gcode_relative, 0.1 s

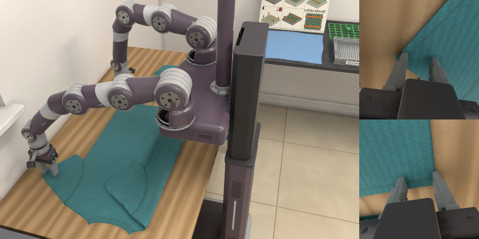R 472 -252 24, 1 0 -100, 100 -1 1, 47. L 594 253 24, 0 0 -100, -100 0 0, 40. Base. Camera -224 1018 1090, 24 -73 -65, -96 -28 -4

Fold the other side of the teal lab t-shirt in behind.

T1 G91 G1 X0.2 Y-0.4 Z-0.6 A0.0 B0.0 C0.0 S39.9
T2 G91 G1 X-0.1 Y0.0 Z-0.8
